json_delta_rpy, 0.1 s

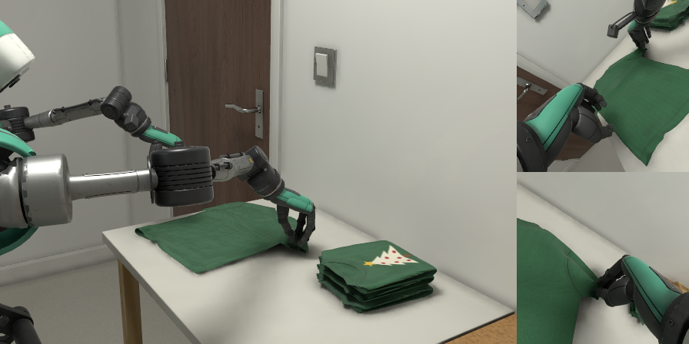R 716 -103 37, 4 -3 -100, 97 -24 5, 0, tips 14 39 124, 21 51 126, 4 49 125, -13 47 122, -27 49 109. L 529 162 139, 7 -2 -100, -97 23 -7, 38, tips 15 -20 124, 21 -74 125, 4 -74 125, -13 -74 121, -28 -76 109. Base. Camera -24 -1119 593, 51 81 -30, 85 -53 1

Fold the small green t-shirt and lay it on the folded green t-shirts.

{"right": {"position": {"x": -0.7, "y": -5.3, "z": 2.8}}, "left": {"position": {"x": -4.8, "y": -13.5, "z": 0.1}, "rotation": {"roll": 0.0, "pitch": 0.0, "yaw": -0.4}}}
